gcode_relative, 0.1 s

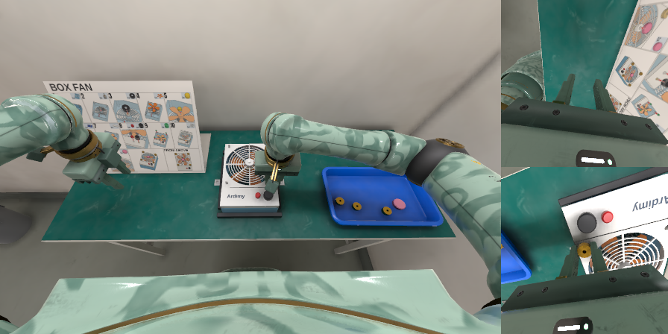R 399 -74 88, 1 0 -100, 5 100 0, 23. L 389 341 141, 0 0 -100, 100 -7 0, 36. Base. Camera 152 -2 565, 53 -1 -85, -2 -100 0

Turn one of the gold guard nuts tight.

T1 G91 G1 X0.2 Y0.1 Z-0.3 A-0.1 B0.1 C-12.9 S0.2
